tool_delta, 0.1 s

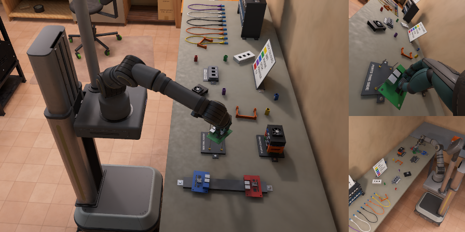R 180 881 818, -3 100 2, 63 0 78, 12, tips 14 26 105, 18 51 105, 3 51 105. Base. Camera 1000, 0 70 71, 100 -1 0

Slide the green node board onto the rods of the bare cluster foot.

R513514503501500473488t500507498i500496499m500497499 B500500500
